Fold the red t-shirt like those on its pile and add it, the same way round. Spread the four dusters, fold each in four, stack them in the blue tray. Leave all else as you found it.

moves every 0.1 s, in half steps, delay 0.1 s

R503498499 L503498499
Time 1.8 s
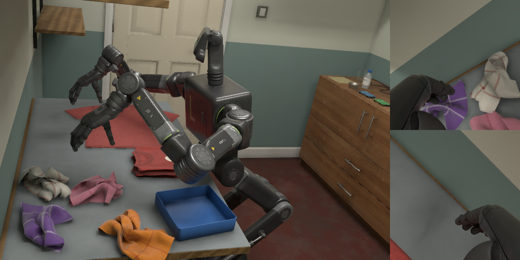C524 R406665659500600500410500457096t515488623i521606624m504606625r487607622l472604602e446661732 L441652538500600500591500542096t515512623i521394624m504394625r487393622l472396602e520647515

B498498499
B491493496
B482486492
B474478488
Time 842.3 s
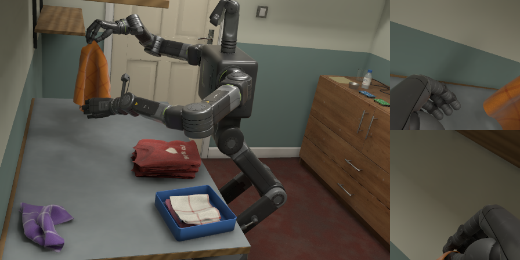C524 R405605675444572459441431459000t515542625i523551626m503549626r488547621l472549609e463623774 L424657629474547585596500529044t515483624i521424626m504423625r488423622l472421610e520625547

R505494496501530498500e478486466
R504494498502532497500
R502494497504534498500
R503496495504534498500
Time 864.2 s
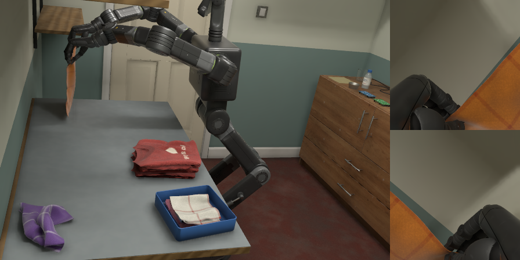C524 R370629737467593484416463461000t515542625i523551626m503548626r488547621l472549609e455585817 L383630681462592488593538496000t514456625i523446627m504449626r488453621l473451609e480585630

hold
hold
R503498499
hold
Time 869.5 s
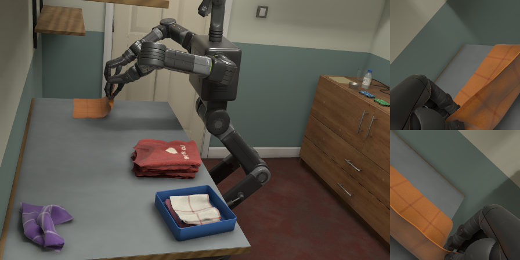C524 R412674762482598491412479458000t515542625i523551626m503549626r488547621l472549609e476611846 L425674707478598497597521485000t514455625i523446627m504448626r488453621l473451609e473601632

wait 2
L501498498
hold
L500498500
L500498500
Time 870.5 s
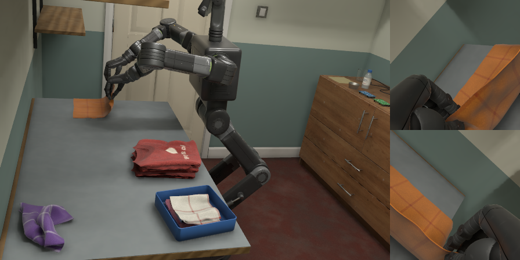C524 R412674763482598491412480458000t515542625i523551626m503549626r488547621l472549609e476611846 L425675707479598497597520485000t514455625i523446627m504448626r488453621l473451609e473601632

R538534506501500494500 L538534506501502494500
R538532506501498494500 L538532506501502494500
R535530507502498492500 L535530507502504492500
R535530507 L535530507501504491500e495514504
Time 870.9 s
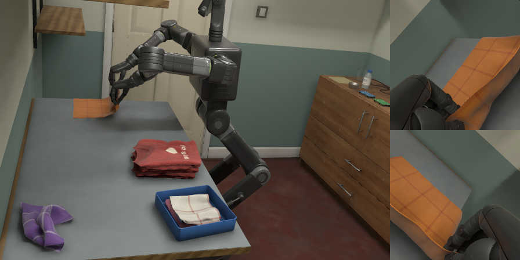C524 R420681764487599492411484457000t515542625i523551626m503549626r488547621l472549609e479614848 L433682709484599499597515483000t514455624i523446627m504448626r488453621l473451609e472606632

R533528508503500495500 L534530506e493514512
R534528506 L534528506500500496500
R531524507502500497500 L531524507
R531524507502500497500 L531524507499500497500
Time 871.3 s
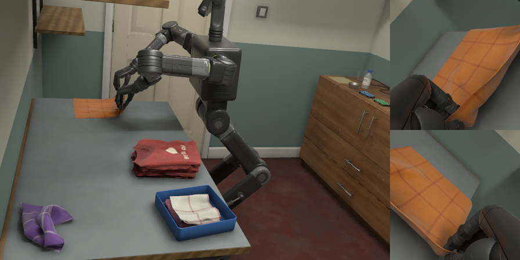C524 R426687766489599493411487457000t515542625i523551626m503549626r488547621l472549609e480615849 L439687710487599499598512482000t514455624i523446627m504448626r488453621l473451609e472608633

R529522506502500497500 L529522506499500497500
R527522505 L526522506499500497500
R523518504 L523520504
R521516503 L521518503
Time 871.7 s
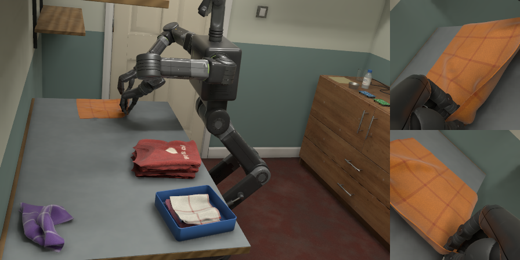C524 R431692767491599494410489457000t515542625i523551626m503549626r488547621l472549609e482617850 L444692711489599498598510482000t514455624i523446627m504448626r488453621l473451609e470613635

R515510502 L515508502e496502507
L507502500
hold
hold
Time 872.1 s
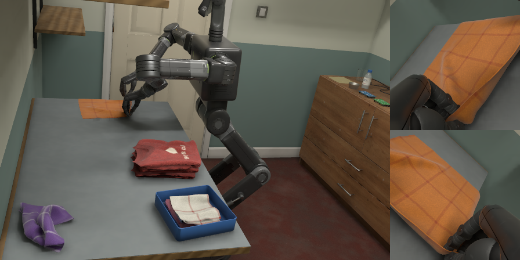C524 R433694768491599494410489457000t515542625i523551626m503549626r488547621l472549609e484618850 L446694712489599498598510482000t514455624i523446627m504448626r488453621l473451609e470614636

hold
hold
R499498497
R498500499
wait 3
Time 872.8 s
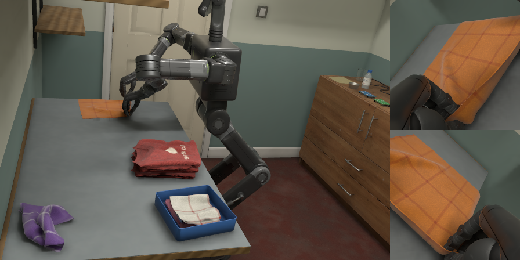C524 R433694768491599494410489457000t515542625i523551626m503549626r488547621l472549609e483618850 L446694712489599498598510482000t514455624i523446627m504448626r488453621l473451609e470614636

R491486495 L490488497497500501500
R477476491 L478478494496500500500
R467466490 L470468492495500501500
R465464489 L467466490495500501500
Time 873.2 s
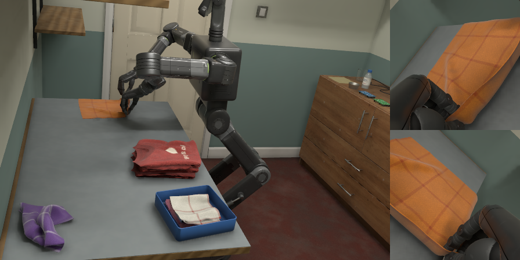C524 R429690767491599494410489457000t515542625i523551626m503549626r488547621l472549609e482617849 L442690711489599496598510482000t514455624i523446627m504448626r488453621l473451609e470611636

R462460489 L461460491495500501500
R460458488 L459458490493498500500e502458508
R456454488 L458456489492498502500
R455452485500498500500 L456454488492500502500
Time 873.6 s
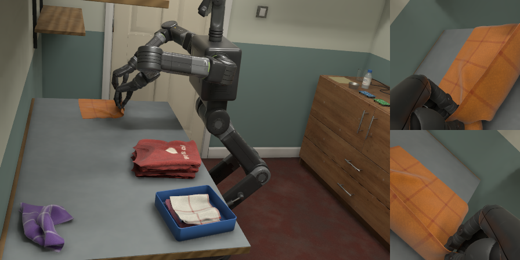C524 R420682765491599494410489457000t515542625i523551626m503549626r488547621l472549609e478614847 L434682709488599491598510482000t514455624i523446627m504448626r488453621l473451609e471603637

R453450486 L454452487492500502500
R451448485 L453448486492500502500
R451444485498498499500 L450446487492500502500
R451444485 L450446487492500502500e507462509
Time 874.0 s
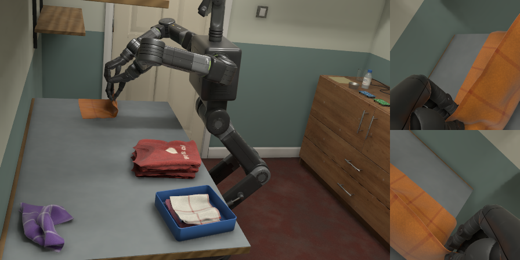C524 R410672762492599493411490456000t515542625i523551626m503549626r488547621l472549609e473609844 L424672706487598485598510482000t514455624i523446627m504448626r488453621l473451609e472597637

R448444486 L450444487492502502500e506462513
R448444486 L447442487492502502500
R448442486 L447444487492500502500
R448440486499498502500 L447444487494500503500
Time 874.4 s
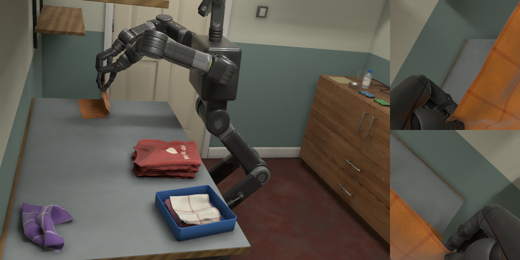C524 R399661759493599493411490455000t515542625i523551626m503549626r488547621l472549609e468604839 L412661704486597479598510481000t514455624i523446627m504448626r488453621l473451609e473590639

R449442488497498501500 L450444487494500503500
R449444488 L452444488494500503500
R451444489 L452444490492500502500
R452444488500498500500 L452444490e500480523
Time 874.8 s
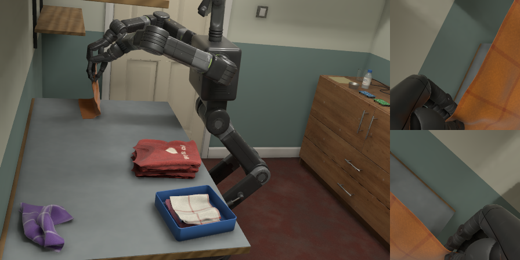C524 R388651757493599491412490455000t515542625i523551626m503549626r488547621l472549609e463600834 L402651702485595474597510480000t514455624i523446627m504448626r488453621l473451609e473587642

R453446489 L452448490495500501500
R456450492 L456450492494500503500
R459450494 L459452494494502503500
R461452495499500502500 L461454495495500501500
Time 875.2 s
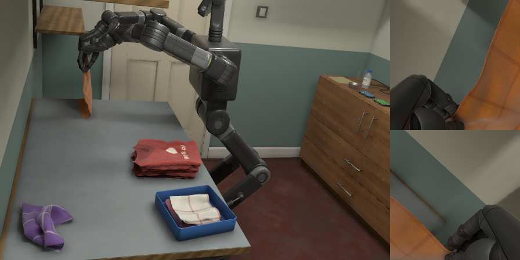C524 R379641756493599491412490453000t514542625i523551626m503549626r488547621l473549609e458597827 L392641700484594470597510479000t514455624i523446627m504448626r488453621l473451609e473584647

R463456499 L463458499495500501500
R463460504 L465460500
R467466504 L468466502496500502500
R471468506 L474470501
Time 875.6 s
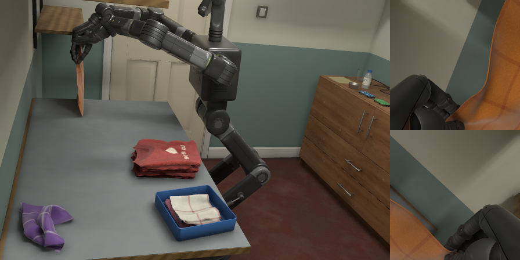C524 R371633755493599492412490453000t514542625i523551626m503549626r488547621l475549609e455595822 L384633700483593468597510479000t514455624i523446627m504448626r488453621l473451609e471584653

R482478508 L485480502
hold
hold
hold
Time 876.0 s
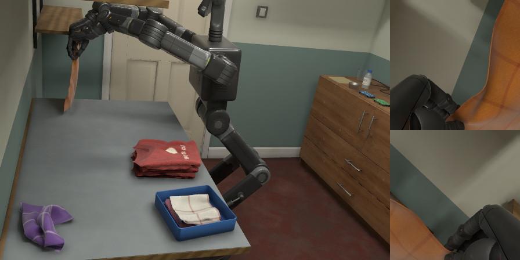C524 R369631755493599492413490453000t514542625i523551626m503549626r488547621l477549609e454594820 L382631700483593467597510479000t514455624i523446627m504448626r488453621l473451609e471585655

hold
hold
L503496502
hold
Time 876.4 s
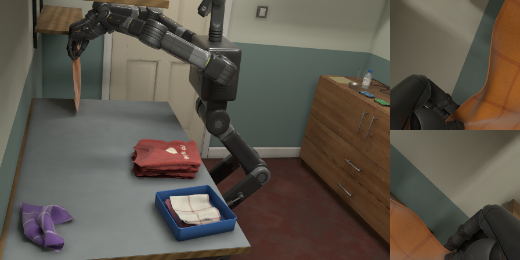C524 R369631755493599492413490453000t514542625i523551626m503549626r488547621l477549609e454594820 L382631700483593467597511479000t514455624i523446627m504448626r488453621l473451609e471585655

hold
L502498504498500499500
hold
L502498501
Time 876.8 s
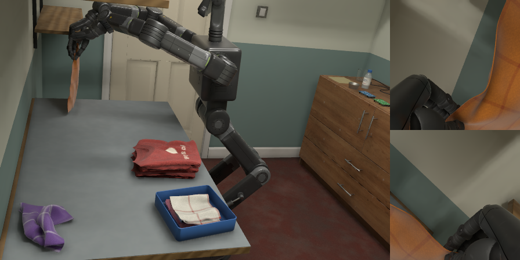C524 R369631755493599492413490453000t514542625i523551626m503549626r488547621l477549609e454594820 L382630701483593467597510479000t514455624i523446627m504448626r488453621l473451609e471584656

hold
hold
hold
hold
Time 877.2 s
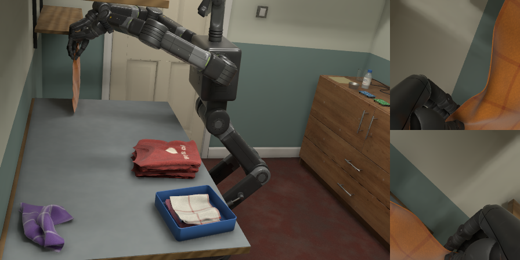C524 R369631755493599492413490453000t514542625i523551626m503549626r488547621l477549609e454594820 L382630700483593467597510479000t514455624i523446627m504448626r488453621l473451609e471584656

hold
hold
hold
hold
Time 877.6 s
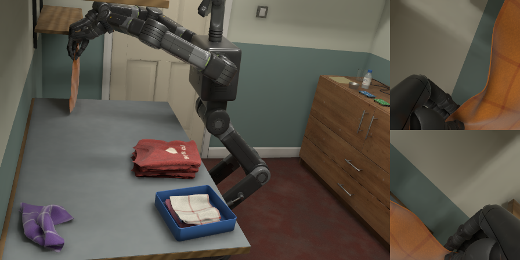C524 R369631755493599492413490453000t514542625i523551626m503549626r488547621l477549609e454594820 L382630700483593467597510479000t514455624i523446627m504448626r488453621l473451609e471584656

hold
hold
hold
hold
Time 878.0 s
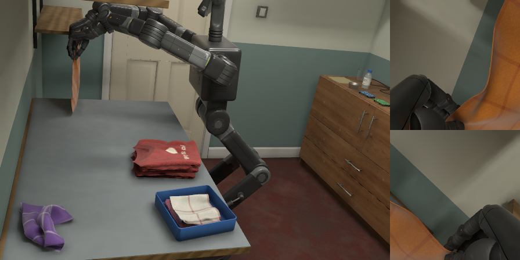C524 R369631755493599492413490453000t514542625i523551626m503549626r488547621l477549609e454594820 L382630700483593467597510479000t514455624i523446627m504448626r488453621l473451609e471584656

hold
hold
hold
hold
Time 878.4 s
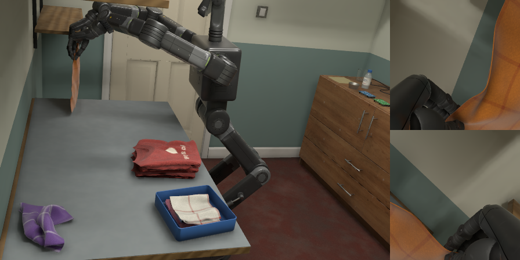C524 R369631755493599492413490453000t514542625i523551626m503549626r488547621l477549609e454594820 L382630700483593467597510479000t514455624i523446627m504448626r488453621l473451609e471584656

hold
hold
R501496505 L506498494
R504496500498504499500 L510498487
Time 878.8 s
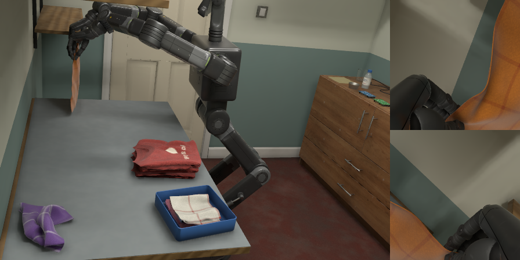C524 R369631755493599492413490453000t514542625i523551626m503549626r488547621l477549609e454594820 L382631700483593467597510479000t514455624i523446627m504448626r488453621l473451609e471584655

R510494494500504500500 L513496482e509490480
R514494492e503490499 L517496482
R517494491499504502500e504486500 L519494483502500501500
R519494491501504503500t502517494i497489496m501494497e505490503 L521494489504500500500
